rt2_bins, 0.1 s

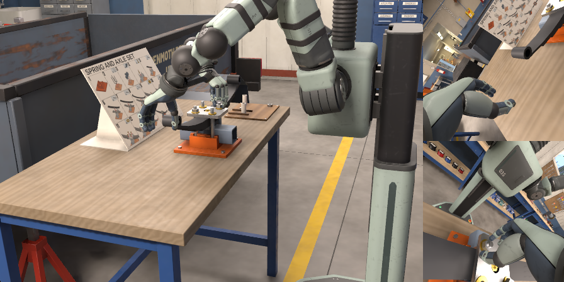R 440 -48 941, -3 2 -100, -88 48 3, 15, tips 13 20 105, 13 59 106, 5 37 62, -9 34 55. L 433 381 998, 0 -1 -100, -97 25 0, 40, tips 37 -22 103, 17 -75 105, 6 -75 107, -11 -74 102. Base. Camera -108 1451 1388, 34 -88 -34, -94 -35 -3

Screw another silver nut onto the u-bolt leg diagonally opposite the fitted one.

0 128 128 128 128 128 129 231 128 128 128 128 127 128 128 128 128 128 128 128 128 128 128 128 128 128 129 128 128 128 128 128 128 128 128 128 128 128 128 128 128 128
